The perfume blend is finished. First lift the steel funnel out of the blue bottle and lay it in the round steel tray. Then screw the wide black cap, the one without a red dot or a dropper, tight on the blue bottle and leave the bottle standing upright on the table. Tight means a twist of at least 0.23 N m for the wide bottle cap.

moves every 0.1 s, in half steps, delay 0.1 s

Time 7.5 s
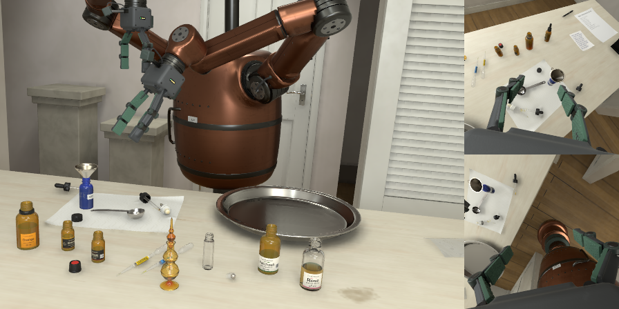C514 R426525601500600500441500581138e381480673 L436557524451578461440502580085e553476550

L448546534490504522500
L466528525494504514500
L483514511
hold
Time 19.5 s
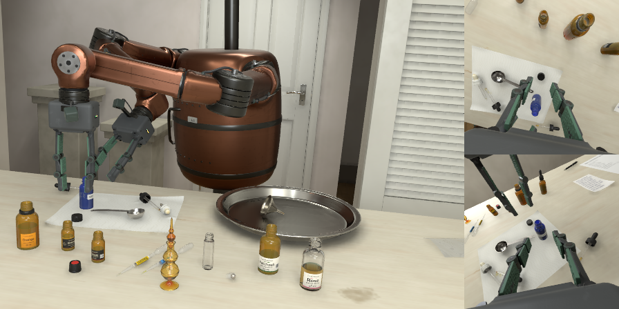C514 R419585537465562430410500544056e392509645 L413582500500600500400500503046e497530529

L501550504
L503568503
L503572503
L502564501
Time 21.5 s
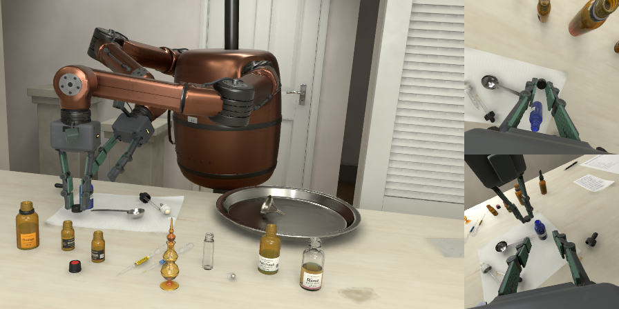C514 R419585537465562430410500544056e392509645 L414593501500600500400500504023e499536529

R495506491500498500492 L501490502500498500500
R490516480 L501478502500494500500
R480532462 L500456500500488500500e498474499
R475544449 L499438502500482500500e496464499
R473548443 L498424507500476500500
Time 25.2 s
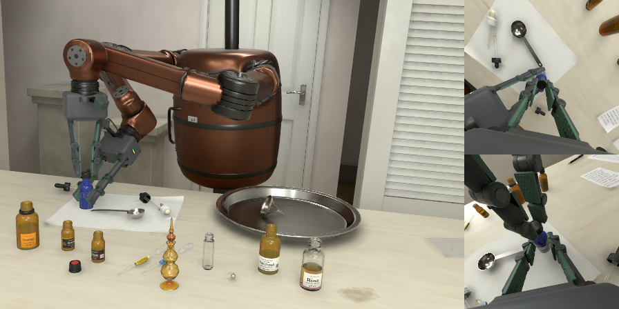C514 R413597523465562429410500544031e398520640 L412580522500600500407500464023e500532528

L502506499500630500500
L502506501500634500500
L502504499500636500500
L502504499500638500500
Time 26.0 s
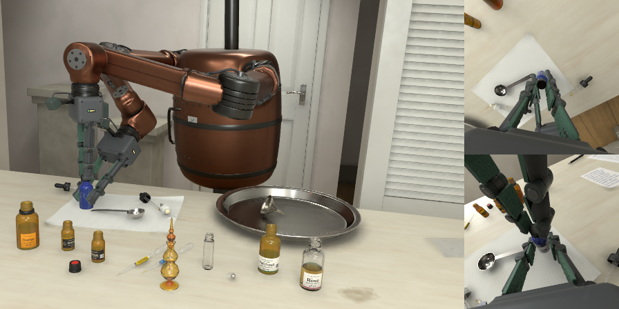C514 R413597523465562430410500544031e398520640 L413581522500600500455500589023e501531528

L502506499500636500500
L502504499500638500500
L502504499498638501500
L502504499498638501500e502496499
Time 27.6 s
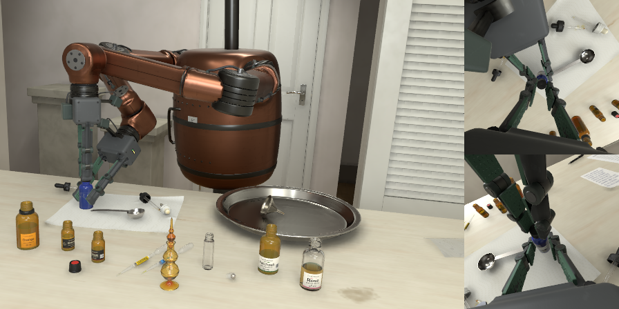C514 R413597523465562429410500544031e398520640 L412582522500600500527500404023e501529528

L502504499498560501500
hold
L500504500500510500500
hold
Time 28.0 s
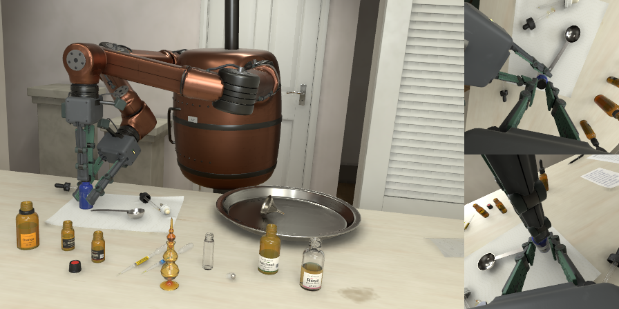C514 R413597523465562429410500544031e398520640 L412582522500600500493500400023e501528528

hold
hold
L502502499498500501510
L502500499498496501500
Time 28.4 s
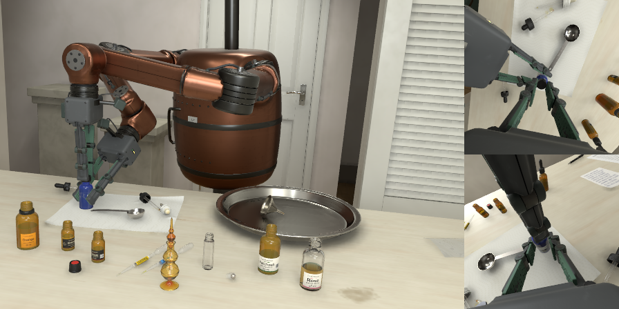C514 R413597523465562429410500544031e398520640 L412582522500600501492501400023e501528528

L502500499498474501500
L500496500500446500500
L501498502500414500500
L501498502500392500500
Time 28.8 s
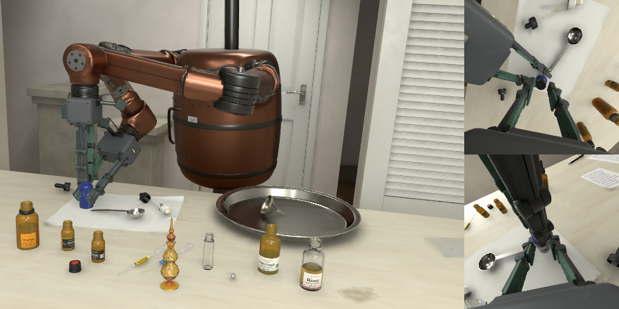C514 R413597523465562429410500544031e398520640 L412582522500600500505500400033e501529528

L500498500500380500500e502496499
L500498500500374500500
L500498500500372500500
L501500502500372500500
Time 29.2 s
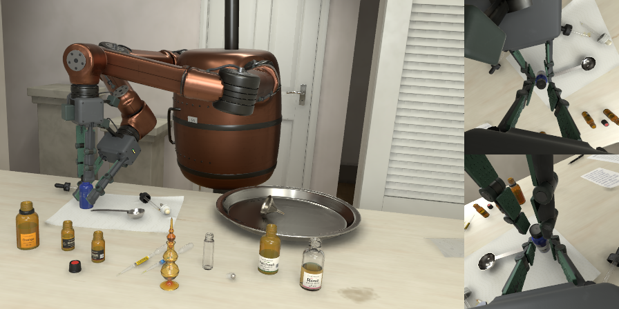C514 R413597523465562429410500544031e398520640 L412582522500600500573500432033e501528528

L501500502500372500500
L501500502500372500500
L501498502500372500500e500498500
L501498502500374500500
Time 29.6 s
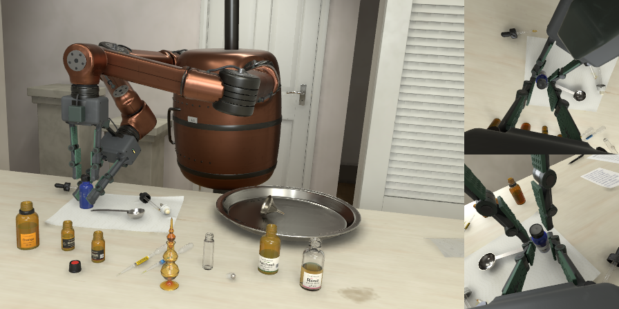C514 R413597523465562429410500544031e398520640 L412582522500600500600500501033e501529528

L500498500500374500500
L500498500500372500500
L502500499500372500500
L502500501500374500500e502498499
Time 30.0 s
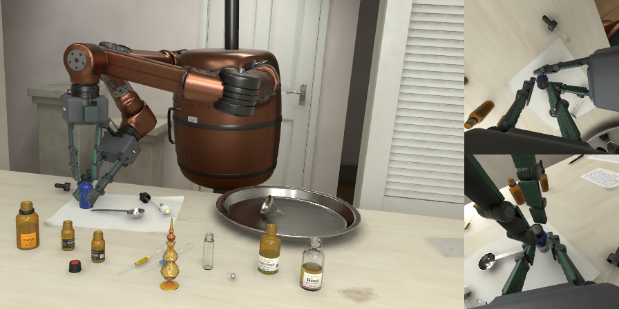C514 R413597523465562429410500544031e398520640 L412582522500600500572500570033e501529528

L502500501500390500500
L501498502500410500467
L501498502500440500500
L500500500500468500500
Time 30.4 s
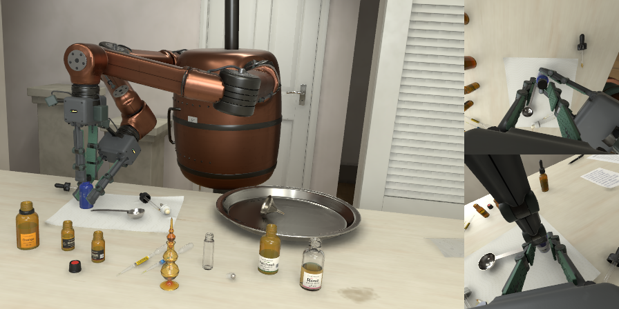C514 R413597523465562429410500544031e398520640 L413582522500600500517500599029e501529528

L500500500500490500500
L500498500500504500500
L500498500500526500500
L500498500500552500500
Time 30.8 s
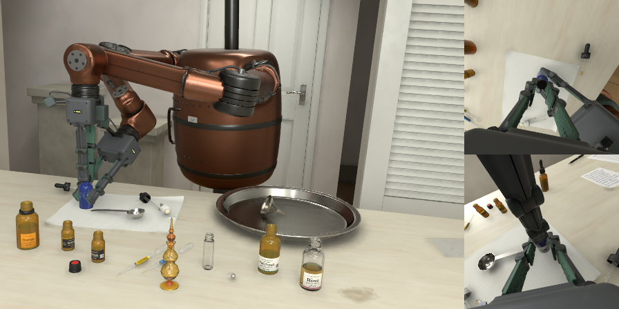C514 R413597523465562430410500544031e398520640 L413582522500600500509500600023e501529528

L500500500500584500500
L500500500500608500500
L500500500500622500500
L500500500500626500500e500494500
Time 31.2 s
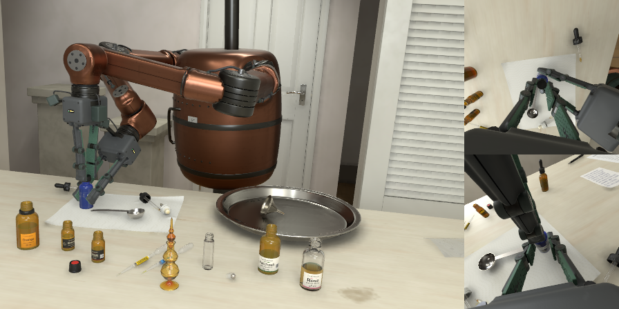C514 R413597523465562430410500544031e398520640 L413582522500600500549500587023e501530528

L500500500500628500500
L500500500498628501500
L501500502498628501500
L501500502498628501500
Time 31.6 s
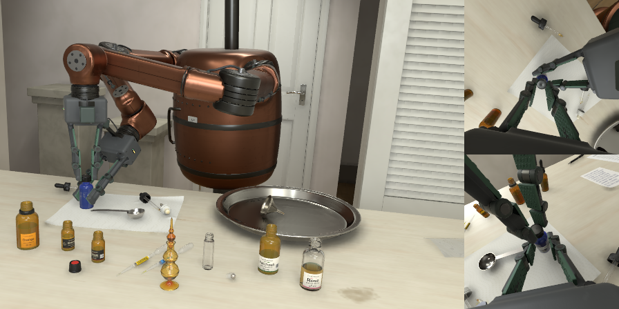C514 R413597523465562429410500544031e398520640 L413582522500600500595500530023e501529528

R499498502500500500500 L501500502499628498500
L501500502499630498500
L501502502498630499500e500494500
L502502499498626501500
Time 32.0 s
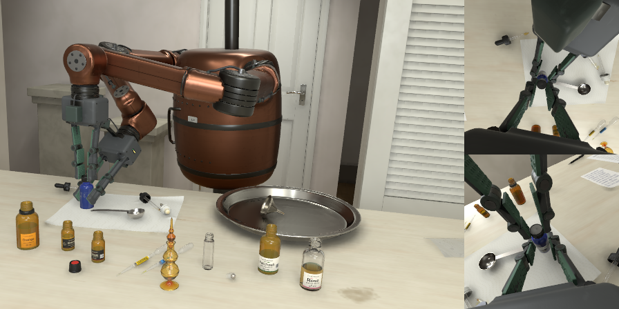C514 R413597523465561429410500544031e398520640 L412582522500600501590500456023e501529528

R498498501 L504502499498612501500
L504500499500590500500
L504500499498558499500
L502500499498530499500
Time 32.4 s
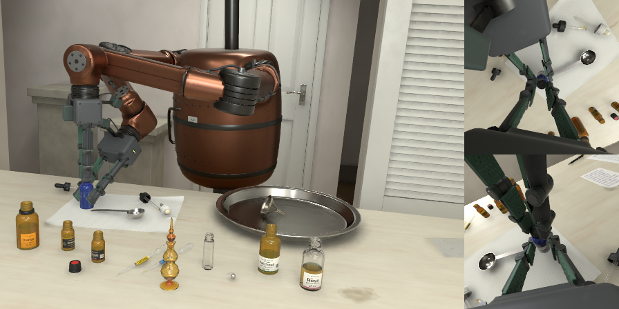C514 R413597523465561429410500544031e398520640 L412582522499600501538501407023e501529528

hold
hold
hold
L504500499498514499500
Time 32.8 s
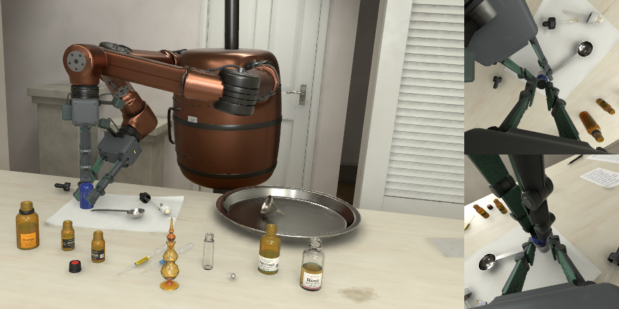C514 R413597523465561429411500545031e398520640 L412582522500600501531501405023e501529528

L502500499498526499500
L502500499498534499500
L502500499498534501500
L503500497498526501500
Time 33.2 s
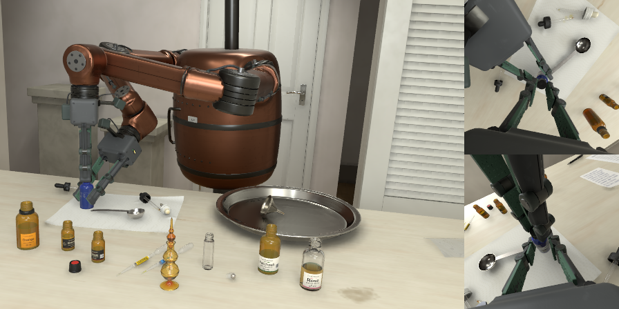C514 R413597523464561430411500545031e399520640 L412582522500600501521501402023e501529528

L503500497
hold
hold
R497498503500496500531 L503500497498504499531
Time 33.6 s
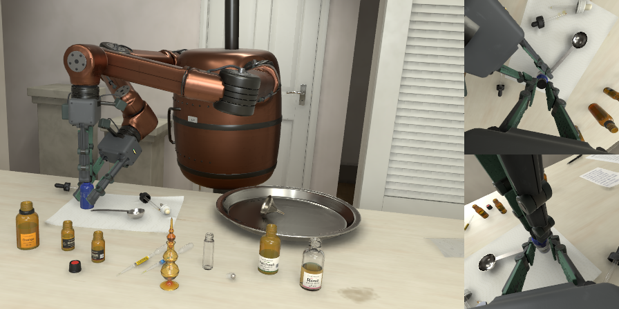C514 R413597523464562430411500545031e399520639 L412582522499600501511501401023e501529528

L503498497
hold
R501498504 L499496502
R505492511 L499486502
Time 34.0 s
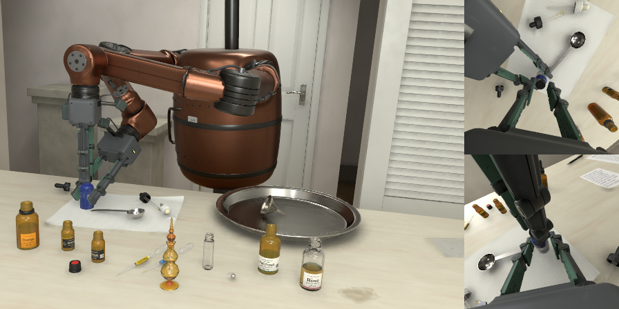C514 R413597523465562430410499544049e398520640 L413582522500600500509500400039e501529528

R513482521 L501468502500500500500
R521462542 L501438502
R528446561 L501414502
R533436571 L499398502e491442505
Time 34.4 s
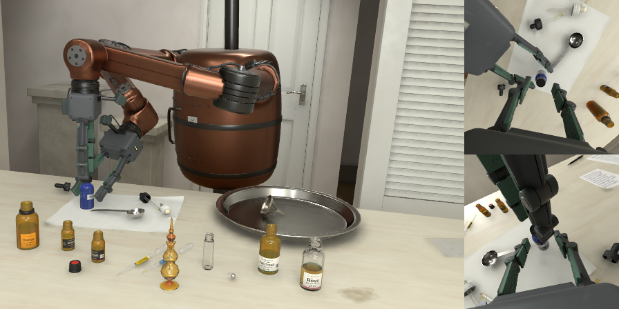C514 R414594526465562429410500544062e396517641 L413578522500600500509500400054e501527528

R536438573 L501400502e493428506
R530450558 L500416500e492434507
R521464542 L500440500e493454506
R511480524 L500468500e495478504
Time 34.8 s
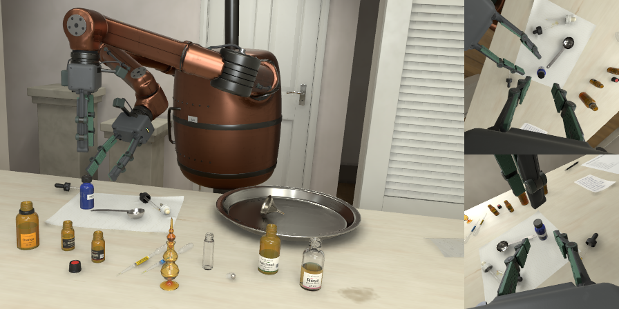C514 R420583539466561429410500544062e392506647 L413560522500600500509500400054e499515529

hold
L501496502
R500498500
R500498500
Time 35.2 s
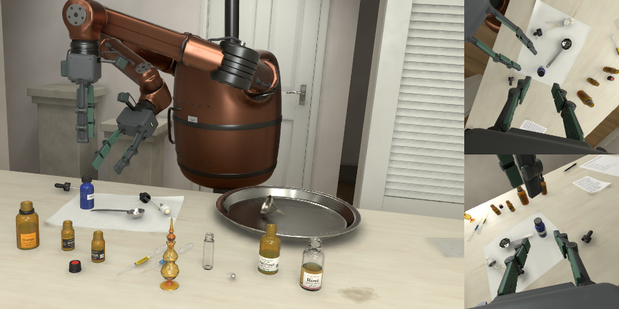C514 R421582541465562429410500544062e391505647 L413557522500600500509500400054e499513529

hold
hold
hold
hold
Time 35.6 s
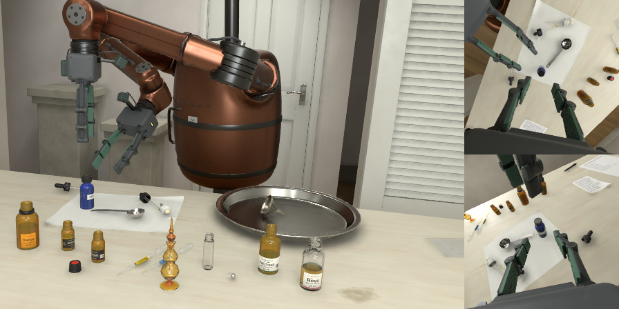C514 R421581541465562429410500544062e391505647 L413557522500600500509500400054e499513529

hold
hold
hold
hold
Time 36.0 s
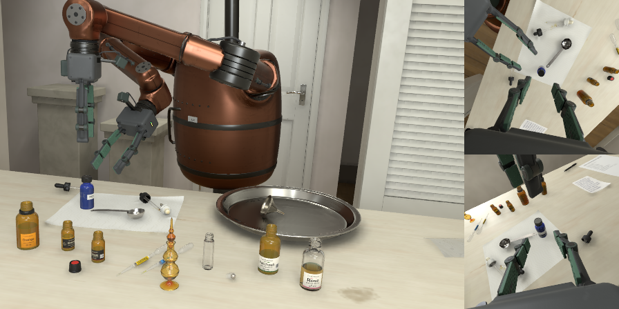C514 R421581541465562429410500544062e391505647 L413557522500600500509500400054e499513529

done
